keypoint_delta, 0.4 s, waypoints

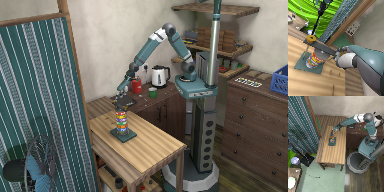R -184 828 1571, 9 100 3, -93 9 -34, 0, tips 33 78 95, 32 118 118, 5 40 64. Base. Camera 1116, -2 46 89, 100 5 0

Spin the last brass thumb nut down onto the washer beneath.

R520475449498501504500501500t500500500i497493503m500500501 B500500500
